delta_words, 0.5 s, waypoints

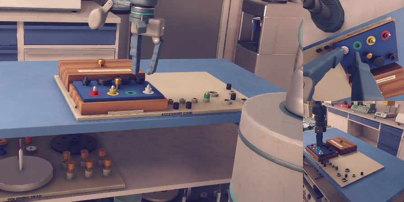R -12 337 1229, -1 100 -1, -96 -1 29, 27. Base. Camera 455, 3 33 94, 100 -8 0

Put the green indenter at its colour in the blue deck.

R right 190 down 29 away 83 cw 34 tipright 1 B500500500
